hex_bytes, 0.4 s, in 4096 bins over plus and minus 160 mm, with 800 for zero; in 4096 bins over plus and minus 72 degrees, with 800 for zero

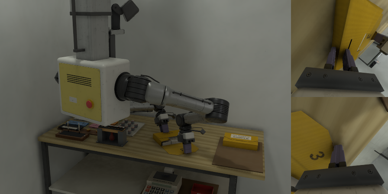R 240 750 1548, 11 95 -29, 36 -31 -88, 0. L 127 734 1787, 21 82 -54, 29 -58 -76, 23. Base. Camera 772, 0 27 96, 100 -1 0

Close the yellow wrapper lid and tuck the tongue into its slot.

8007FF7FE7FA7FB7FBFFF800800800800800800C47800800800
